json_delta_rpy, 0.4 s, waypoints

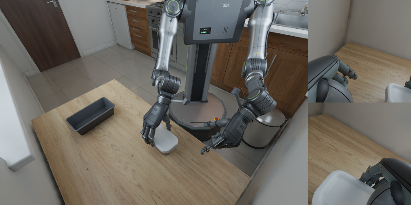R 763 -337 64, 10 9 -99, 71 -71 0, 92, tips 19 2 148, 25 111 150, 5 112 149, -15 111 144, -33 110 129. L 811 -149 120, -19 -71 -68, -97 25 0, 83, tips 18 13 147, 18 -124 148, 8 -52 89, -12 -48 79, -26 -46 71. Camera 1202 -302 680, -73 -8 -67, -5 100 -7

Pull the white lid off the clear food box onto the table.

{"right": {"position": {"x": 0.1, "y": 1.0, "z": 5.4}, "rotation": {"roll": 0.1, "pitch": 0.1, "yaw": 0.5}, "grip": 0.68, "thumb": {"thumb_x": -0.4, "thumb_y": 22.3, "thumb_z": -0.1}, "index": {"index_x": 0.0, "index_y": -10.4, "index_z": 0.9}, "middle": {"middle_x": 0.1, "middle_y": -6.8, "middle_z": 0.0}, "ring": {"ring_x": 0.2, "ring_y": -3.3, "ring_z": 0.1}, "little": {"little_x": 0.0, "little_y": -1.9, "little_z": 1.0}}, "left": {"position": {"x": 0.2, "y": -0.1, "z": -0.1}, "grip": 0.72, "thumb": {"thumb_x": 0.0, "thumb_y": -0.3, "thumb_z": 0.1}, "index": {"index_x": 0.4, "index_y": -0.2, "index_z": 0.5}, "middle": {"middle_x": -0.1, "middle_y": 0.4, "middle_z": 0.5}, "ring": {"ring_x": 0.0, "ring_y": -0.1, "ring_z": 0.0}, "little": {"little_x": 0.2, "little_y": 0.0, "little_z": -0.2}}}
